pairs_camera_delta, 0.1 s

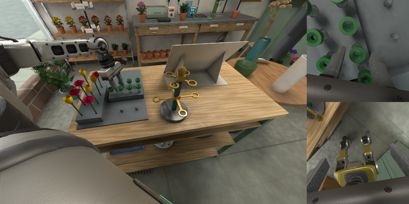R 227 -49 128, 0 67 74, 87 37 -33, 110. L -183 -84 590, 20 71 68, -35 70 -62, 43. Base. Head 30 48. Camera 484, 0 -67 -74

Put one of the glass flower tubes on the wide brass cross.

R: position x=+0 y=+0 z=+0 | L: position x=+1 y=+4 z=+5 rotation rx=+0.1 ry=+0.0 rz=+0.0 | base forward=+0 left=+0 turn_left=+0.0
